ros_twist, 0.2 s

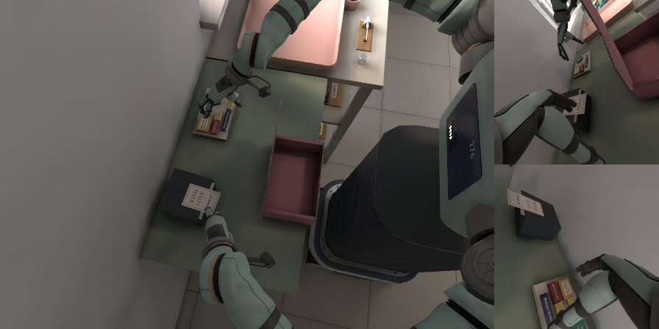R 625 -90 116, 0 0 -100, 87 49 0, 81, tips 13 -11 103, 18 87 105, 3 90 105. L 543 235 134, 0 0 -100, -57 82 0, 81, tips 13 10 103, 18 -89 104, 3 -90 105. Base. Camera 457 315 819, 9 -35 -93, -98 -21 -2

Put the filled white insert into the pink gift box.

right_twist: {linear: {x: 0.000, y: 0.000, z: 0.000}, angular: {x: 0.00, y: 0.00, z: 0.00}}
right_gripper: {position: 0.081}
right_thumb: {thumb_x: 0.000, thumb_y: 0.000, thumb_z: 0.000}
right_index: {index_x: 0.000, index_y: 0.000, index_z: 0.000}
right_middle: {middle_x: 0.000, middle_y: 0.000, middle_z: 0.000}
left_twist: {linear: {x: 0.000, y: 0.000, z: 0.000}, angular: {x: 0.00, y: 0.00, z: 0.00}}
left_gripper: {position: 0.081}
left_thumb: {thumb_x: 0.000, thumb_y: 0.000, thumb_z: 0.000}
left_index: {index_x: 0.000, index_y: 0.000, index_z: 0.000}
left_middle: {middle_x: 0.000, middle_y: 0.000, middle_z: 0.000}
cmd_vel: {linear: {x: -0.069, y: -0.221}, angular: {z: 0.01}}
